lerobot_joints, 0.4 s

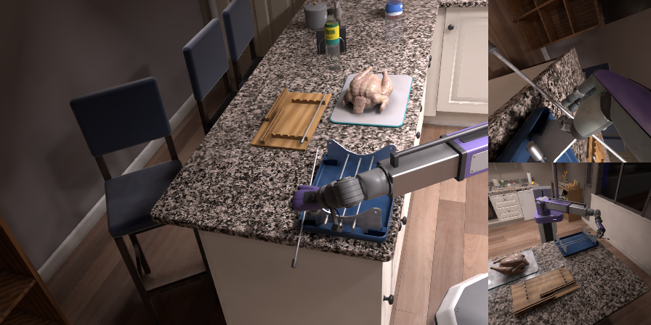R joints -54 89 169 -49 -64 32, 592 509 88, 34 -40 -85, 89 44 15, 15, tips 15 32 122, 24 62 123, 6 62 123, -8 31 78, -18 32 70. Torso joints 672. Base. Camera -37 1338 1072, 57 -57 -59, -77 -61 -16
{"j1.pos": -54.1, "j2.pos": 89.0, "j3.pos": 168.6, "j4.pos": -49.4, "j5.pos": -64.1, "j6.pos": 32.2, "grip.pos": 16, "thumb_x.pos": 14.8, "thumb_y.pos": 32.4, "thumb_z.pos": 122.0, "index_x.pos": 23.7, "index_y.pos": 62.3, "index_z.pos": 122.8, "middle_x.pos": 6.4, "middle_y.pos": 62.3, "middle_z.pos": 122.7, "ring_x.pos": -8.4, "ring_y.pos": 31.4, "ring_z.pos": 78.4, "little_x.pos": -17.7, "little_y.pos": 31.8, "little_z.pos": 69.8, "t1.pos": 672.5, "forward.pos": 0.0, "left.pos": 0.0, "turn_left.pos": 0.0}

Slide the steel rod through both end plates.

{"j1.pos": -55.0, "j2.pos": 91.9, "j3.pos": 170.7, "j4.pos": -48.7, "j5.pos": -66.7, "j6.pos": 30.4, "grip.pos": 16, "thumb_x.pos": 14.9, "thumb_y.pos": 32.2, "thumb_z.pos": 122.2, "index_x.pos": 23.7, "index_y.pos": 62.4, "index_z.pos": 122.8, "middle_x.pos": 6.3, "middle_y.pos": 62.4, "middle_z.pos": 122.6, "ring_x.pos": -8.5, "ring_y.pos": 30.6, "ring_z.pos": 77.4, "little_x.pos": -17.6, "little_y.pos": 32.0, "little_z.pos": 70.5, "t1.pos": 672.5, "forward.pos": -0.1, "left.pos": -0.1, "turn_left.pos": 0.0}
